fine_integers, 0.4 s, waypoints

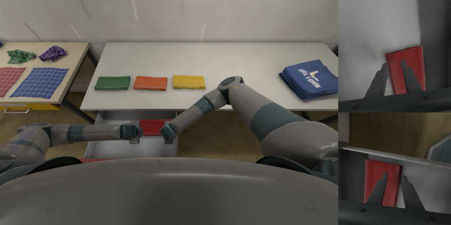R 378 3 758, 31 0 -95, -95 0 -31, 35. L 379 197 758, 30 0 -95, 95 -1 30, 35. Base. Head 0 62. Camera 118 2 1548, 47 0 -88, 0 -100 0
37803,342,75785,-20532,20533,-3195,3539,37862,19703,75849,20644,20509,3166,3462,0,0,0,-5,10818

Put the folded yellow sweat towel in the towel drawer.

39798,344,85019,-21196,21329,-1934,3939,39835,19692,85082,21310,21229,1901,3962,0,-16,0,-7,10814
